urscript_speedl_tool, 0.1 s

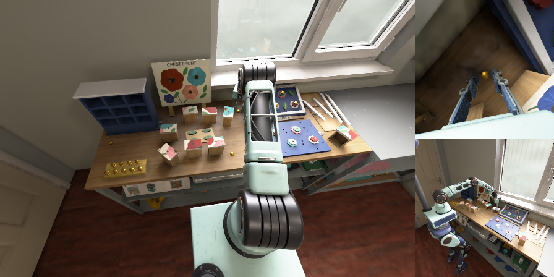R 209 707 761, 7 98 19, 93 0 -37, 36. Base. Head -8 54. Camera 740, 0 81 59, 100 0 0

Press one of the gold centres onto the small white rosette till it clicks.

speedl(in_tool([0.000, 0.003, 0.017, 0.00, 0.00, 0.00]), a=5)
rq_move(188)
set_base([0.000, 0.000, 0.00])
set_head([0.00, 0.00])
